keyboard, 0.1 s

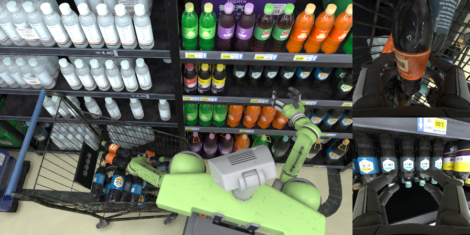R 433 1242 766, -21 25 94, -98 0 -22, 60, tips 18 -38 147, 18 38 147, -18 38 146, -18 -37 146. L -296 1847 652, 6 91 40, 19 38 -90, 56, tips 18 37 146, 18 -35 146, -18 -34 146, -18 38 146. Base. Camera 2432, -5 88 47, 100 5 0

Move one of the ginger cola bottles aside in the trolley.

R> x1 L> r7 s1 x15
